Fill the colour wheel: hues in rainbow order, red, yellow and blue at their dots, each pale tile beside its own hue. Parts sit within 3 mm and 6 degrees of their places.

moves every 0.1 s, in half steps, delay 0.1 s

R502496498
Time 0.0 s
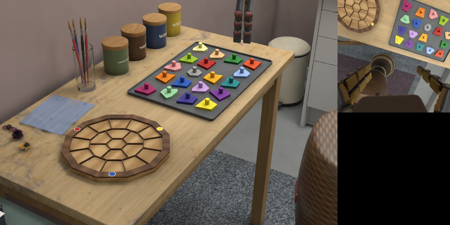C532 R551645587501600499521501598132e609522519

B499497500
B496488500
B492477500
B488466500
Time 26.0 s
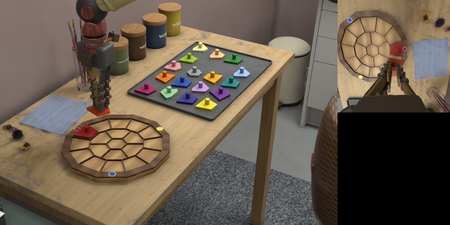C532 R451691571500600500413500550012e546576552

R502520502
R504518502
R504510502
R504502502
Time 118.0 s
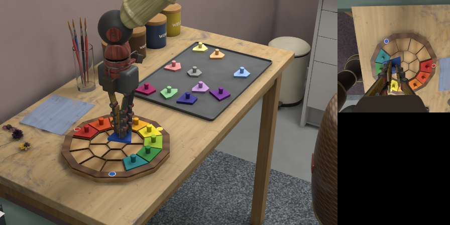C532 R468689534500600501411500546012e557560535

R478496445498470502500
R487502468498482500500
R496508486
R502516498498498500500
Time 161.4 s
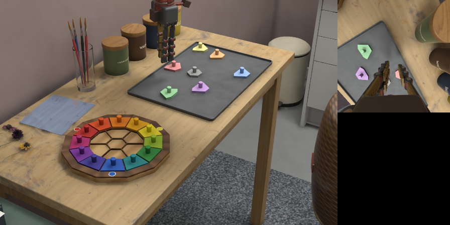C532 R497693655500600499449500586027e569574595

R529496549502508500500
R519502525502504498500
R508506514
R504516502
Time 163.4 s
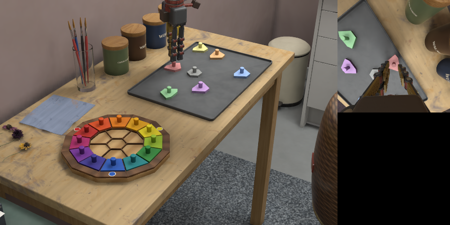C532 R504699667500600500454500589027e570579602

R500526494
R500524496
R502518498
R502510498
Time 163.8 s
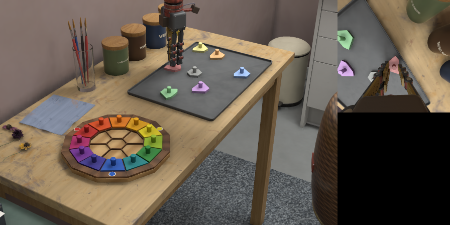C532 R503704667501600500454500589027e569582602

hold
hold
R502496498500502502473
hold
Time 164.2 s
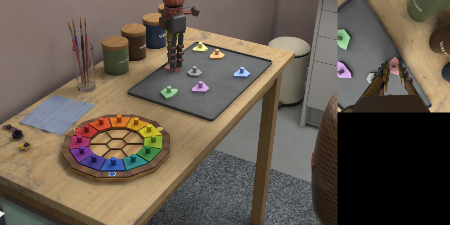C532 R503706667500600500454500589027e569583603

R502496498500500500500
hold
hold
hold
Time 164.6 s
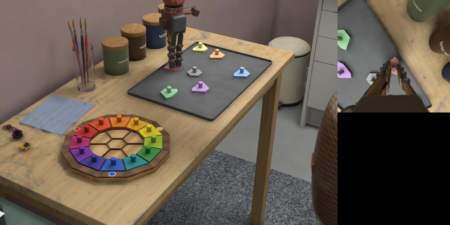C532 R503706667500600500454500589014e569583603

hold
hold
hold
hold
R502488496
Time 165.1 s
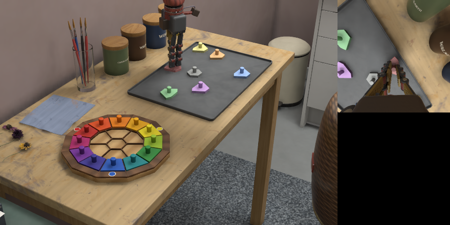C532 R503706667500600500454500589012e569583603

R502478496
R502458494
R500442488
R491430474500498500500
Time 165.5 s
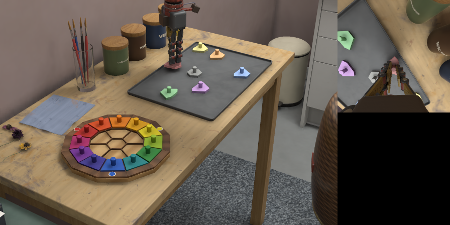C532 R503701666500600500454500589012e570581602

R481430457500494500500
R470444433500492500500
R461464411500490500500
R453482389498488500500
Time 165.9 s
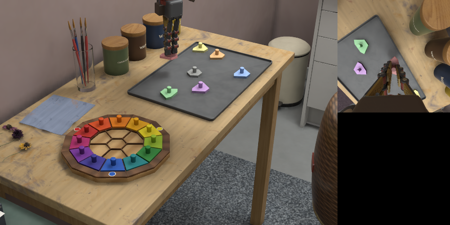C532 R498690657500600501451499587012e570572596

R444492376498486500500
R440496366498486500500
R438496362500484500500
R440496360500484500500
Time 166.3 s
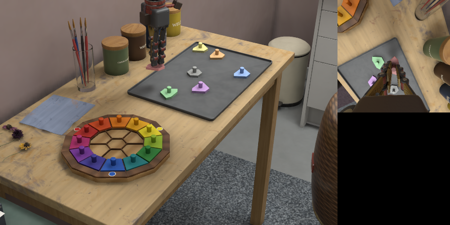C532 R487689632500600500443500582012e566567584

R438494360498484500500
R440496360498484500500
R438498362498484500500
R438498360498484502500
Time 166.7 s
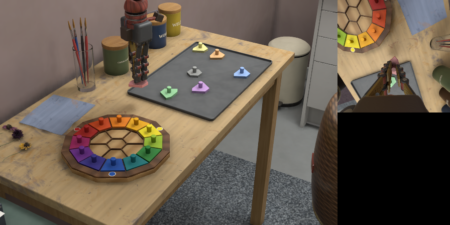C532 R474689604501600501434500575012e560566570

R438496362498484502500
R440496364500484502500
R442494370500486500500
R451498383498488500500
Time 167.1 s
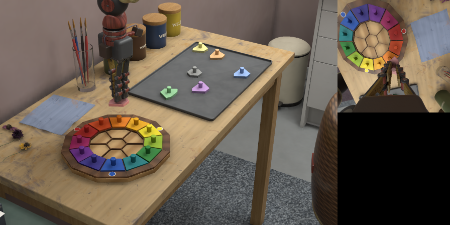C532 R462688577500600501426499567012e553568556

R457498403498490502500
R468496427498490502500
R479494449
R489502470498496500500
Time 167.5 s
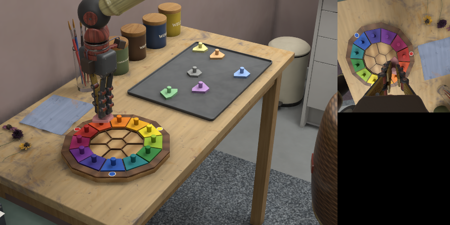C532 R453689558500600501421500562012e548572546

R494510486
R498516496
R502518500
R504520500
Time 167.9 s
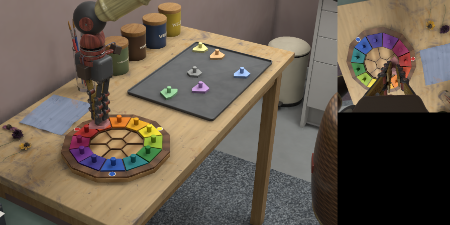C532 R451691555501600500421500561012e546574544

R504518502
hold
R502500502
hold
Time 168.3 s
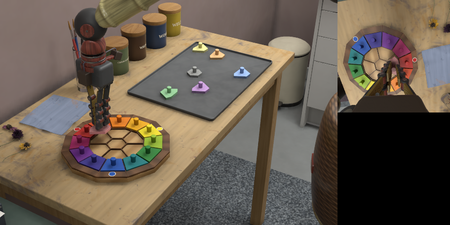C532 R452695555500600500421500561012e545576544

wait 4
R504498506
hold
hold
hold
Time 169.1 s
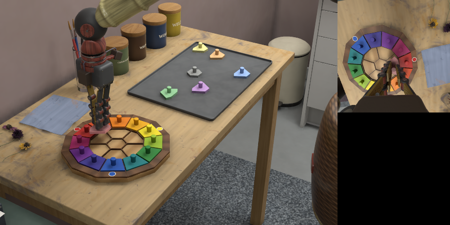C532 R452695555500600500421500561012e545576545

R502506500
R502516502
R504526502500502500500
R502528502
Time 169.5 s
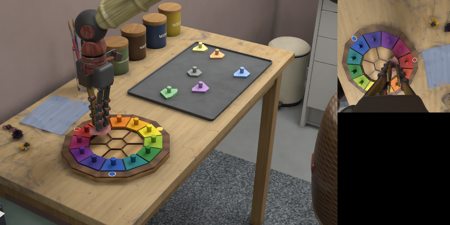C532 R452697555500600500421500561012e545577545

R504526502
R504520502
R502510502500500502500
R502506502
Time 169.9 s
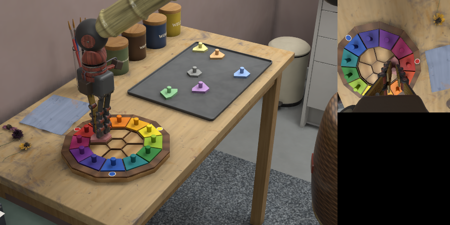C532 R452703555501600500421500562012e543580545

hold
hold
hold
R504496502
R504490502
